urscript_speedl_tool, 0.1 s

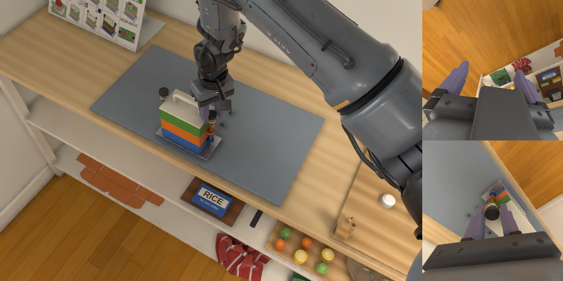R 19 771 620, 0 100 0, -88 0 -48, 33. L -18 783 -24, 0 100 0, -32 0 95, 94. Base. Camera 1794, 2 82 57, 100 -2 0

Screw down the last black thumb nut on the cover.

speedl(in_tool([0.000, 0.000, 0.000, 0.00, 0.00, 0.00]), a=5) # right
rq_move(199) # right
speedl(in_tool([0.000, 0.000, 0.000, 0.00, 0.00, 0.00]), a=5) # left
rq_move(0) # left
set_base([0.000, 0.000, 0.00])
